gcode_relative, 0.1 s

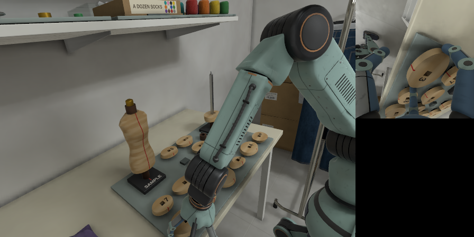R 224 417 36, 25 1 -97, 97 5 25, 117, tips 0 -64 149, 61 30 147, -61 30 147. Base. Camera -63 650 569, 72 -55 -41, -64 -76 -10

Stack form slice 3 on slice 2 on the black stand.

G91 G1 X0.0 Y0.0 Z5.7 A0.0 B0.0 C0.0 S102.6
